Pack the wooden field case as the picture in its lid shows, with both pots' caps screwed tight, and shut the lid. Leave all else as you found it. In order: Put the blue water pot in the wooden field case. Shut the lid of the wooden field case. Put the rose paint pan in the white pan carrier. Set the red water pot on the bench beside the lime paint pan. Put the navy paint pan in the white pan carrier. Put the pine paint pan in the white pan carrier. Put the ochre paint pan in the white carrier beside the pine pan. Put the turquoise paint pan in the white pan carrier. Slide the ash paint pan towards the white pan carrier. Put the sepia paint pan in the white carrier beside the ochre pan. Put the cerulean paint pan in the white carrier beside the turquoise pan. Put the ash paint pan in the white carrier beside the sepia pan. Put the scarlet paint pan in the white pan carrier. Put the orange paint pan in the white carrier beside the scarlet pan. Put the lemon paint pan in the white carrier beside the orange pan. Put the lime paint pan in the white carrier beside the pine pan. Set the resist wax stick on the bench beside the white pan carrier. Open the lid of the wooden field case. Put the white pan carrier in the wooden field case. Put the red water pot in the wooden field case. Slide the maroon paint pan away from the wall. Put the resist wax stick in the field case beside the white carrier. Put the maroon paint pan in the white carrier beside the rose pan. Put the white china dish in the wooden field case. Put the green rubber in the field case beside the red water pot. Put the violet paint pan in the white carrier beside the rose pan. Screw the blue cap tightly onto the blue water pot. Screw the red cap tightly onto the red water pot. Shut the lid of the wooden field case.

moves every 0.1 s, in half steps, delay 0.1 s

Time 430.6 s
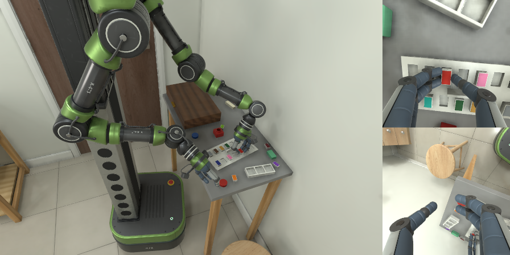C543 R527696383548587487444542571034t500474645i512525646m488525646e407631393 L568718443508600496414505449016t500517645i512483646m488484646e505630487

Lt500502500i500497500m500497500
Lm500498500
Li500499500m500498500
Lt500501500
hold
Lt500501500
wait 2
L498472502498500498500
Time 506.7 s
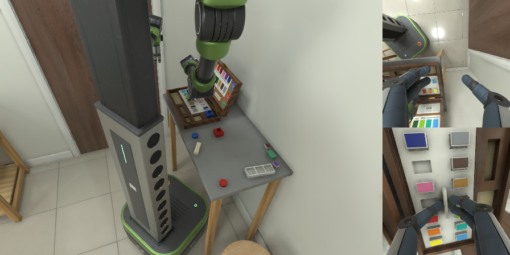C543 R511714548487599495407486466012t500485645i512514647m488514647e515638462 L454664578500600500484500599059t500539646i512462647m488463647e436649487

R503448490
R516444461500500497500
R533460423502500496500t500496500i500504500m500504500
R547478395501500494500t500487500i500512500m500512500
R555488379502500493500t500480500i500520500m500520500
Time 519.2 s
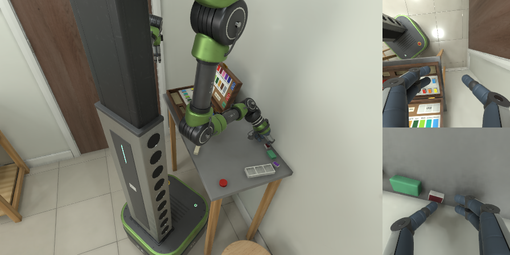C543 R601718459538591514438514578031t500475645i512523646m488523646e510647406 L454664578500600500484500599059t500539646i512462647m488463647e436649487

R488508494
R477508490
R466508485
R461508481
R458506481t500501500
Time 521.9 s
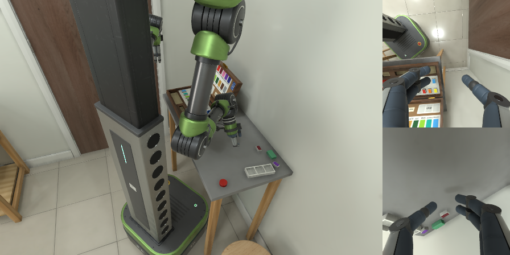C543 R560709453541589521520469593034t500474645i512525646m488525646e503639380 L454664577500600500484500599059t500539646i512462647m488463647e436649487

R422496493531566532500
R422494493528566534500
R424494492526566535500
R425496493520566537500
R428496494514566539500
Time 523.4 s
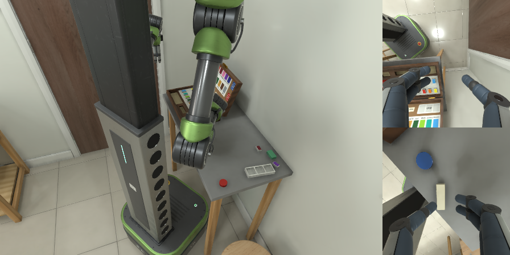C543 R515708449505600499598495478034t500474645i512525646m488525646e507631365 L454664577500600500484500599059t500539646i512462647m488463647e436649487

hold
R497504500
hold
hold
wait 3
R500502500
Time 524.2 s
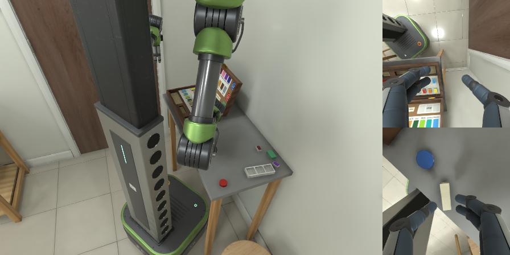C543 R514710449504600499596495474034t500474645i512525646m488525646e508631365 L454664577500600500484500599059t500539646i512462647m488463647e436649487

hold
hold
hold
R499516498
R499532498
R499546498
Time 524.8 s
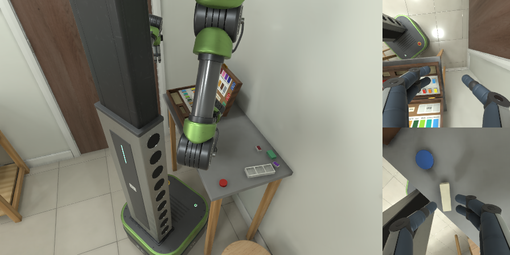C543 R514712449504600499596495474034t500474645i512525646m488525646e508631365 L454664577500600500484500599059t500539646i512462647m488463647e436649487

R499546498t500503500i500496500m500497500
R499536498t500511500i500489500m500489500
R499524498t500503500i500498500m500498500
Rt500501500i500498500m500499500
Rt500504500i500495500m500495500
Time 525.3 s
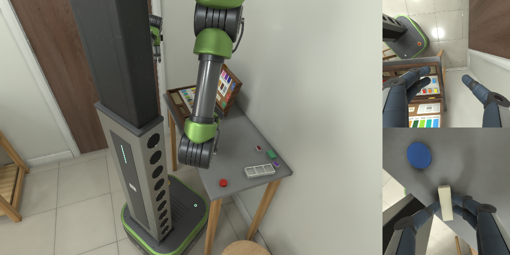C543 R514719449504600499596495474024t500479645i512520646m488521646e509633367 L454664577500600500484500599059t500539646i512462647m488463647e436649487

Rt500504500i500495500m500496500
Rt500504500i500495500m500495500
Rt500503499i500497499m500498499
Rt500509496i500493497m500493497
R500500500t500515494i500489496m500489496
Rt500515494i500488496m500488496
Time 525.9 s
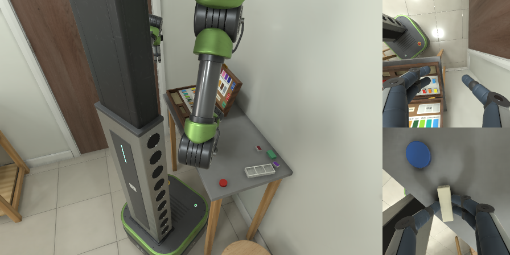C543 R514720449504600499596495474017t500482645i512516646m488517646e509633367 L454664577500600500484500599059t500539646i512462647m488463647e436649487

Rt500515494i500488495
hold
hold
R500474500
R497452510500498500500
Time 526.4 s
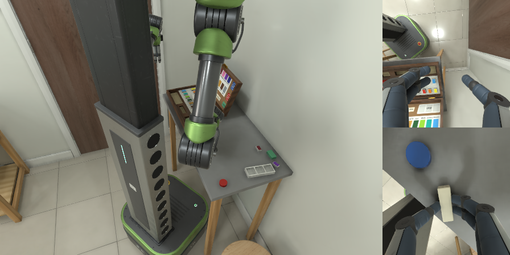C543 R514719449504600499596495474016t500483645i512516646m488517646e509633367 L454664577500600500484500599059t500539646i512462647m488463647e436649487

R488444541501490502500
R478454581501480504500
R472466610500474507500
R469476623500470507500
R467482627500470507500
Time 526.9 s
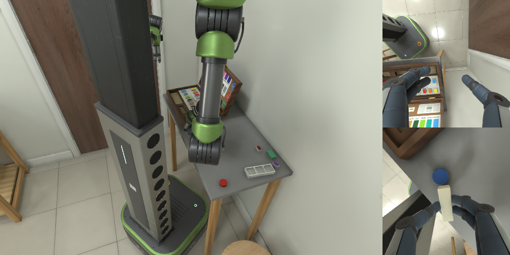C543 R510710465502600500599498487016t500483645i512516646m488517646e517640378 L454664577500600500484500599059t500539646i512462647m488463647e436649487

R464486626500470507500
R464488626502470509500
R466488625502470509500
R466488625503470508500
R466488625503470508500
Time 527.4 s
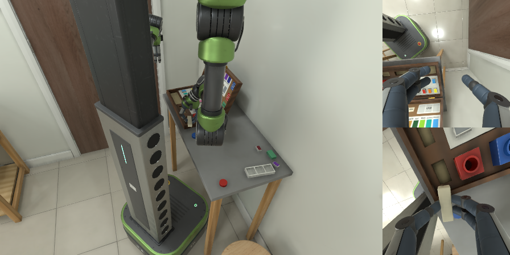C543 R503707492496600500599504509016t500483645i512516646m488517646e522648408 L454664578500600500484500599059t500539646i512462647m488463647e436649487

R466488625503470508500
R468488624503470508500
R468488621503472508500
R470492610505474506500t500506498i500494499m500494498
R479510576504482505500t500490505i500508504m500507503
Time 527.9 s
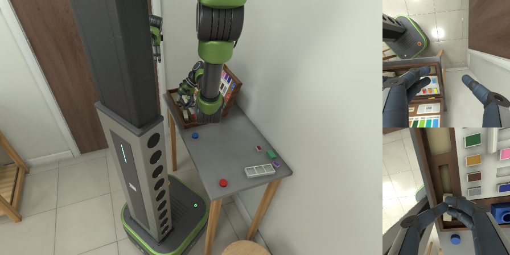C543 R495705519491600501595508531000t500496640i512506642m488506643e521647438 L454664578500600500484500599059t500539646i512462647m488463647e436649487

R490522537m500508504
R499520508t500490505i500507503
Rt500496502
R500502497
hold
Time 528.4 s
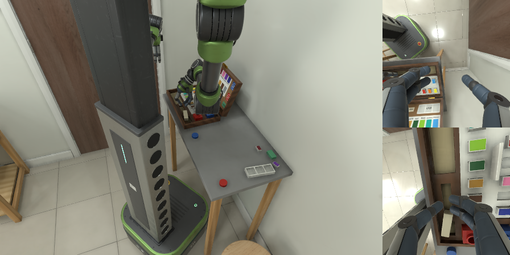C543 R494708524490599501593509535011t500485645i512513646m488514647e520645443 L454664577500600500484500599059t500539646i512462647m488463647e436649487

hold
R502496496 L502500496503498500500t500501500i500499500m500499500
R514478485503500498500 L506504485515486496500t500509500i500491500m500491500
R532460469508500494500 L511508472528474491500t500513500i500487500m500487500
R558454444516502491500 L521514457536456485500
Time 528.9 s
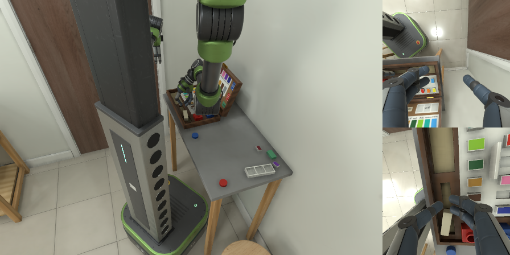C543 R496706522491600503593508535011t500485645i512514646m488514647e521646440 L455665576502600507477494597074t500546646i512455647m488456647e434649481

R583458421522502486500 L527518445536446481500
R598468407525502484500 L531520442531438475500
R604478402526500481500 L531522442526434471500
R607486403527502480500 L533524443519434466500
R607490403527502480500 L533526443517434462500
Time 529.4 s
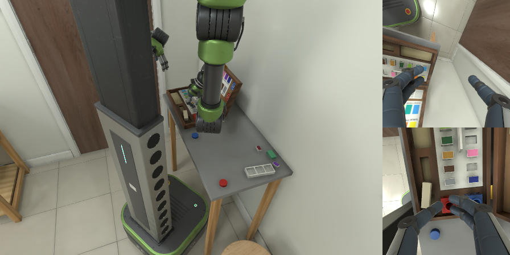C543 R516699505502598521594491533011t500485645i512514646m488514647e521649414 L462670565511595531436483575085t500552646i512449647m488450647e422645466

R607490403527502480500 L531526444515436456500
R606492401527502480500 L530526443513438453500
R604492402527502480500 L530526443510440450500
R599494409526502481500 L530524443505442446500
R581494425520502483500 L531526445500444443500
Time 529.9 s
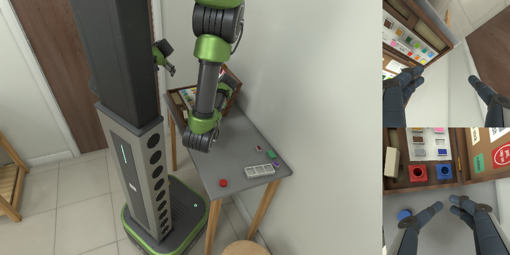C543 R539697485514591540592473528011t500485645i512514646m488514647e508644391 L469675553524585547407505538085t500552646i512449647m488450647e409641463

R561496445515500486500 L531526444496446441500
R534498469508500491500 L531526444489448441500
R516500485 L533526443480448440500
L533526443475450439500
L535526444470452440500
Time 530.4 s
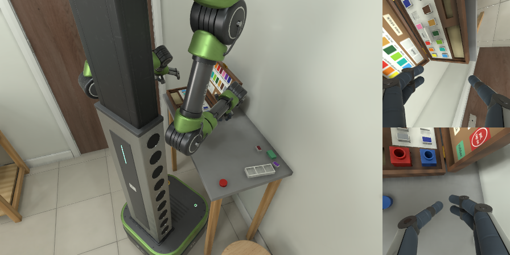C543 R547696478520587546590466526011t500485645i512514646m488514647e499641389 L476681542539575553412547498085t500552646i512449647m488450647e400638462

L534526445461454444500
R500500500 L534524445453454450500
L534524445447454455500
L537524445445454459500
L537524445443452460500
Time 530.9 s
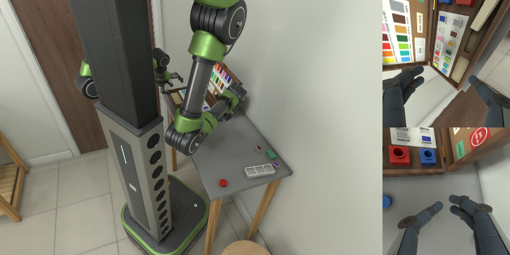C543 R547696478520587546590465526011t500485645i512514646m488514647e499641389 L483686529549575544441566453085t500552646i512449647m488450647e400636458

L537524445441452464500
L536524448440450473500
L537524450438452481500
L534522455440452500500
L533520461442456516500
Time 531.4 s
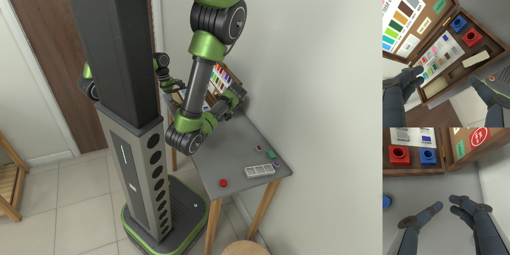C543 R547696478520587546590465526011t500485645i512514646m488514647e499641389 L490692518548583528477543413085t500552646i512449647m488450647e405638459

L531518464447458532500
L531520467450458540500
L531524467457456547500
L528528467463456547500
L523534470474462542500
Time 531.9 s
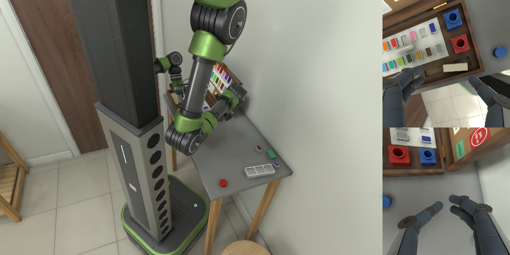C543 R547697478520587546590465526011t500485645i512514646m488514647e499641389 L496697510516598508501507400085t500552646i512449647m488450647e416646474

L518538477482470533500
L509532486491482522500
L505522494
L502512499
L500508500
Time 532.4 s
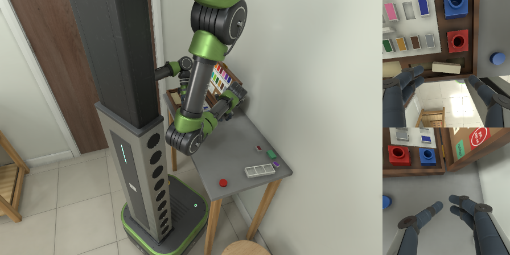C543 R547697478520587546590465526011t500485645i512514646m488514647e499641389 L498703507500600501514501401085t500552646i512449647m488450647e422647480

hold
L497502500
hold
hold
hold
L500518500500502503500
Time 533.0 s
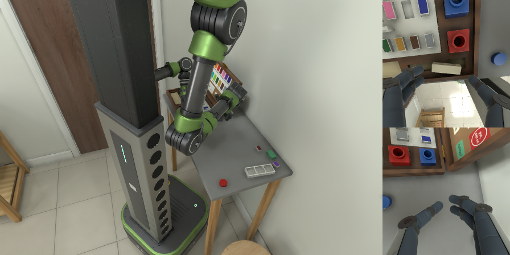C543 R547697478520587546590465526011t500485645i512514646m488514647e499641389 L498704507500600501514501401085t500552646i512449647m488450647e422647480

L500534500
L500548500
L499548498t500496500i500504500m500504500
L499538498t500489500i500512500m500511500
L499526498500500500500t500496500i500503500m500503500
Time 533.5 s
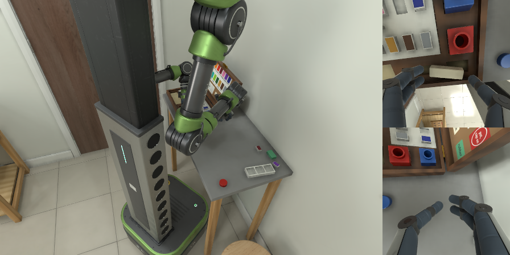C543 R547697478520587546590465526011t500485645i512514646m488514647e499641389 L498712507498600501513501401081t500550646i512451647m488452647e423648480

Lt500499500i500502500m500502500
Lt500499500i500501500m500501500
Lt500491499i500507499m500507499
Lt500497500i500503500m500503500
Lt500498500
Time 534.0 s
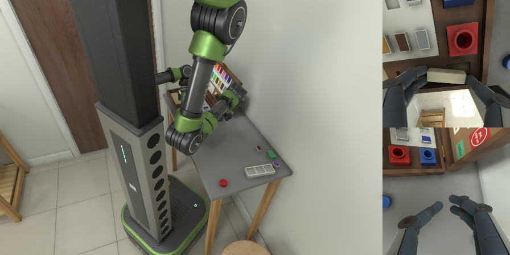C543 R547697478520587546590465526011t500485645i512514646m488514647e499641389 L498714507498600500513501401069t500544646i512457647m488457647e423648480

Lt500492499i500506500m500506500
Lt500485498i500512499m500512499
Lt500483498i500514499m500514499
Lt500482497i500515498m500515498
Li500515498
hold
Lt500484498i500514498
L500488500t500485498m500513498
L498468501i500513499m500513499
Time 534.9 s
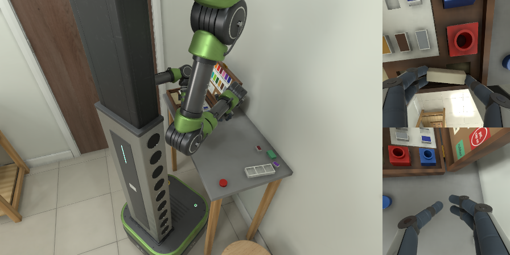C543 R547697478520587546590465526011t500485645i512514646m488514647e499641389 L498714507498600500513501401066t500542645i512458647m488458647e423648480

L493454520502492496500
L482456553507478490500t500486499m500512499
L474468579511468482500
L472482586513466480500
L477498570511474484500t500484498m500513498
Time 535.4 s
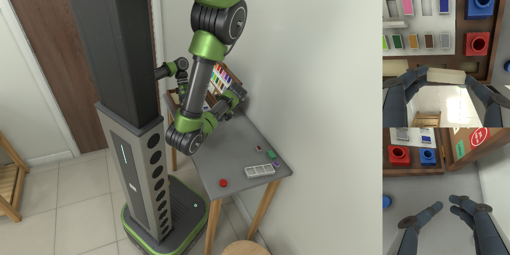C543 R547697478520587546590465526011t500485645i512514646m488514647e499641389 L495706518507600505528503404067t500542645i512458647m488459647e421647475

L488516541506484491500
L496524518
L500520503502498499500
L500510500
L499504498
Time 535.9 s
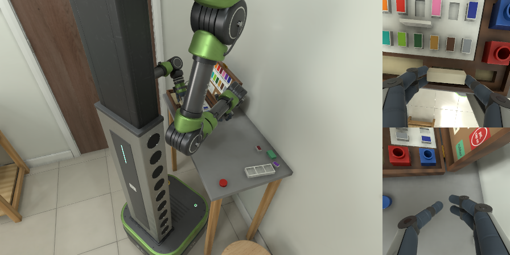C543 R547697478520587546590465526011t500485645i512514646m488514647e499641389 L494709523510599508535504406067t500542645i512458647m488459646e422647473

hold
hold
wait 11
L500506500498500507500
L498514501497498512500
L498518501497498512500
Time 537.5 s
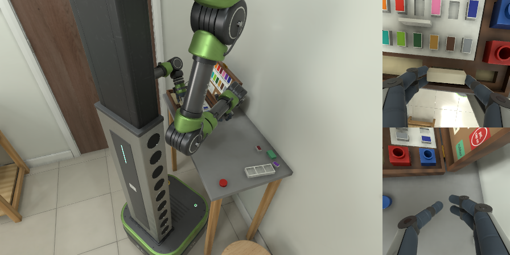C543 R547697478520587546590465526011t500485645i512514646m488514647e499641389 L494710523508599508535505406067t500542645i512458647m488459646e423647475

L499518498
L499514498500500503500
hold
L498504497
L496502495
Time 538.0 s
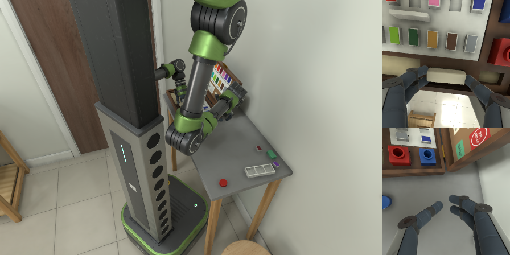C543 R547697478520587546590465526011t500485645i512514646m488514647e499641389 L493713523504600507535505407067t500542645i512458647m488459646e424647476

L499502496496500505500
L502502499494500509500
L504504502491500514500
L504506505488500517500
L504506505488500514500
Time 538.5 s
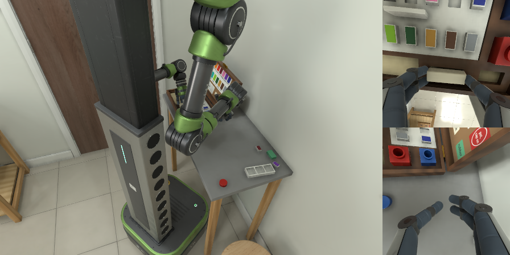C543 R547697478520587546590465526011t500485645i512514646m488514647e499641389 L493714523498600503535504406067t500542645i512458647m488459646e427648479

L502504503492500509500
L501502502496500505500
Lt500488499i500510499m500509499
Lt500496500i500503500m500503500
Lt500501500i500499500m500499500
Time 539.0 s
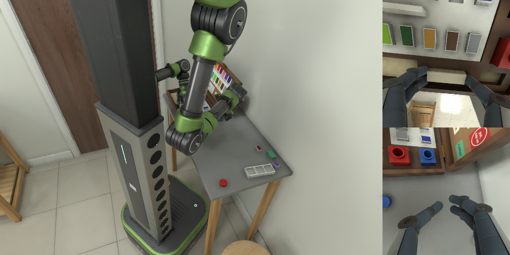C543 R547697478520587546590465526011t500485645i512514646m488514647e499641389 L494715523492600499535502406067t500542645i512458647m488458646e430648482

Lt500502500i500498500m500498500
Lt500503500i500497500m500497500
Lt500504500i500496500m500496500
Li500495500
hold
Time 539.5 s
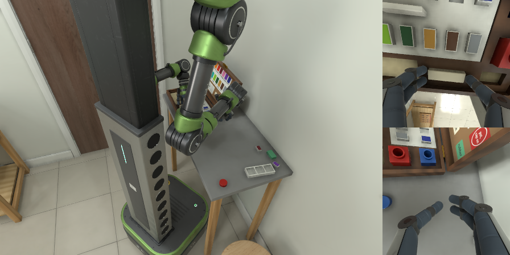C543 R547697478520587546590465526011t500485645i512514646m488514647e499641389 L494715523492600499535502406076t500547645i512454647m488454646e430648482

Li500497500
hold
Li500500501
Li500501500
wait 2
R500474500t500491500i500509500m500508500 L492482489
R500448500t500490500i500510500m500510500 L483464478
R499434498 L465448456
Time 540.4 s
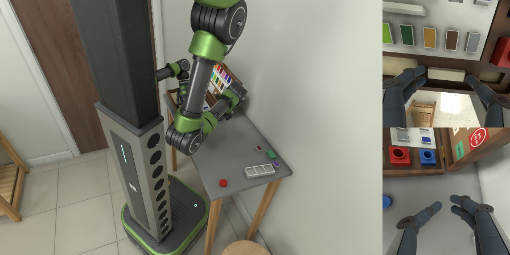C543 R547693478520587546590466526023t500479645i512520646m488520647e499641389 L493713522492600499535502406078t500548645i512453647m488453646e428648481

R499442498t500496500 L451446441
R499462498i500502500 L451456441
R499480498 L461468454
L478482474
hold
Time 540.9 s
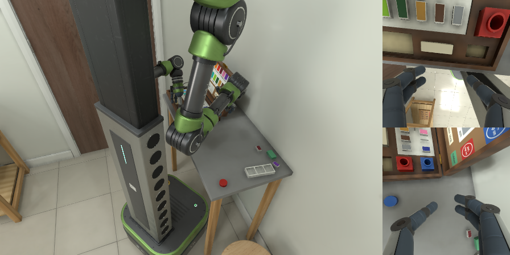C543 R547685478520587546590465526032t500475645i512524647m488524647e499642390 L484704512492600499535502406078t500548645i512453647m488453646e418646472

L498496497
hold
L499500498
hold
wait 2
L500500500
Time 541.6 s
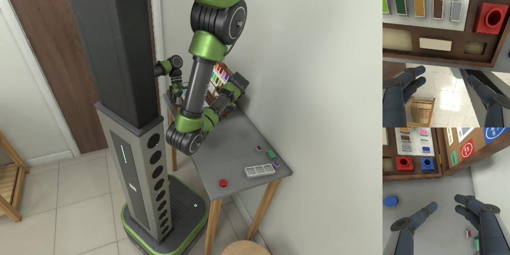C543 R547685478520587546590465526032t500475645i512524647m488524647e499642390 L484704512492600499535502406078t500548645i512453647m488453646e418646472

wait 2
L500500500 B499503499
B498510495
B496521489
B493533483
B491543477
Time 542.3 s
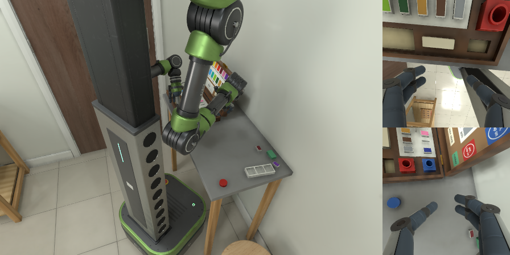C543 R542686479521587545591466523032t500475645i512524647m488524647e491642392 L480704515492600499532502405078t500548645i512453647m488453646e412646477

B490552473
B489558470
B488563468
B488564467
B488565466
